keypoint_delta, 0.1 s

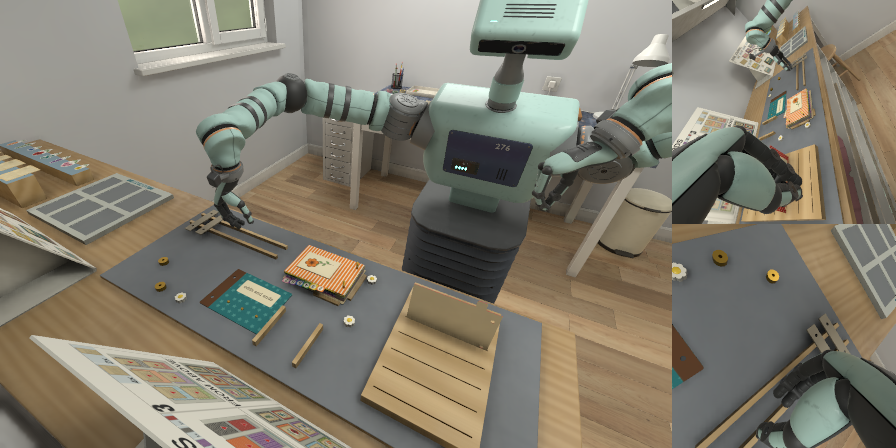R -207 439 614, 53 84 -13, -77 53 36, 27, tips 13 19 104, 18 59 105, 4 59 105. L 366 293 478, 0 100 0, 100 0 6, 0, tips 12 -34 104, 18 -42 105, 4 -41 105. Base. Camera 1345, 1 58 81, 100 -2 0

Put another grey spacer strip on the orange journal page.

R488495517473523502460513509t500500500i500500500m500500500 L500500500500500500500500500t501496499i500503499m500501500 B500500500
